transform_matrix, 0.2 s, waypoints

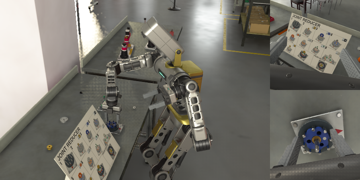R 426 -1 869, 0 0 -100, -83 56 0, 61. L 341 358 1211, 95 -11 -29, -14 -98 -10, 110. Base. Camera 791 1441 1951, -29 -82 -50, -95 32 2
right matrix: -0.564 -0.826 0.001 0.426 -0.826 0.564 -0.004 -0.001 0.003 -0.003 -1.000 0.869; gripper: 0.061
left matrix: 0.275 -0.142 0.951 0.341 -0.140 -0.984 -0.107 0.358 0.951 -0.104 -0.291 1.211; gripper: 0.110
base: 0.000 0.000 0.000

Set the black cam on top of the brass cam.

right matrix: -0.649 -0.761 -0.008 0.428 -0.761 0.649 -0.016 -0.014 0.017 -0.005 -1.000 0.886
left matrix: 0.275 -0.142 0.951 0.341 -0.140 -0.984 -0.107 0.358 0.951 -0.104 -0.291 1.210
